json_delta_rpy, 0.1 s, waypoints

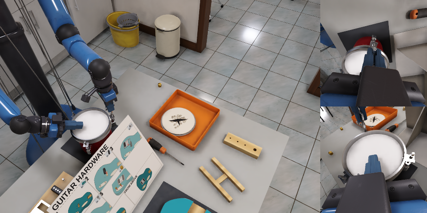R 582 79 154, 26 86 -43, 96 -29 0, 0. L 604 219 192, 0 0 -100, 100 -1 0, 8. Base. Camera 1343 8 1100, -53 33 -78, 57 82 -3

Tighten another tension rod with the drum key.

{"right": {"position": {"x": -1.9, "y": -0.4, "z": -7.2}, "rotation": {"roll": -1.3, "pitch": 0.7, "yaw": -0.4}}, "left": {"position": {"x": 0.0, "y": 0.0, "z": -6.0}, "rotation": {"roll": 0.3, "pitch": 0.2, "yaw": 17.0}, "grip": 0.00}}
